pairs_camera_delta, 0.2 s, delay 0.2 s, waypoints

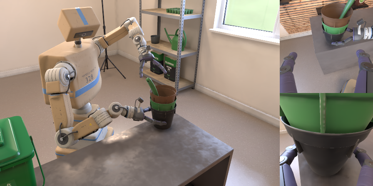R 103 119 1130, 95 15 26, 17 45 -88, 107, tips 0 -63 146, 0 61 147. L 75 -110 1249, 32 85 -42, -92 18 -35, 126, tips 0 75 146, 0 -74 147. Camera 667, -1 -89 -45

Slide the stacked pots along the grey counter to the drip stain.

R: position x=+0 y=+0 z=+0 rotation rx=-0.2 ry=-0.3 rz=-0.1 grip=-19 thumb thumb_x=+0 thumb_y=+7 thumb_z=+1 index index_x=+0 index_y=-11 index_z=+1 | L: position x=+0 y=+0 z=+0 rotation rx=-0.2 ry=+0.0 rz=-0.2 thumb thumb_x=+0 thumb_y=+0 thumb_z=+0 index index_x=+0 index_y=+0 index_z=+0
